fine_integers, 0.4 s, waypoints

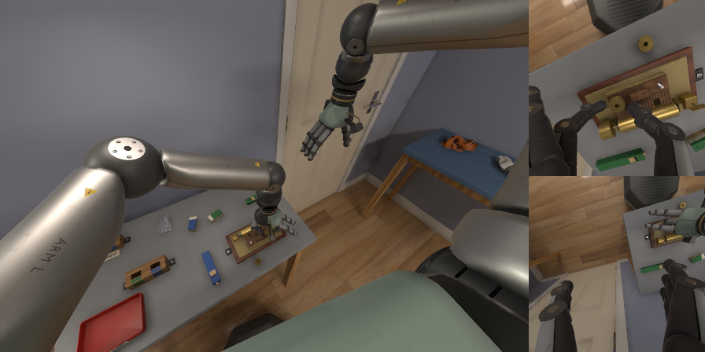R 502 -379 351, 0 0 -100, 0 100 0, 126, tips 0 -75 145, 23 74 147, 0 74 147, -23 74 147. L 430 -149 68, 0 0 -100, 28 96 0, 30, tips 0 25 145, 23 -102 129, 0 -23 147, -23 -102 130. Base. Camera 132 -30 693, 66 -23 -71, -34 -94 0
50208,-37894,35074,-7,-31404,-9,12610,0,-7531,14509,2303,7364,14674,0,7364,14674,-2303,7364,14674,43033,-14889,6767,-4509,-31050,-45,3047,0,2482,14471,2303,-10230,12938,0,-2335,14683,-2303,-10208,12969,0,0,0

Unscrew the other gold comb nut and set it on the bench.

50186,-37935,35052,-9,-31396,-25,12610,0,-7529,14510,2303,7361,14675,0,7361,14675,-2303,7361,14675,43051,-14812,6384,-17016,-26378,4,2964,0,2471,14460,2303,-10227,12949,0,-2278,14673,-2303,-10291,12916,23,-7,-1
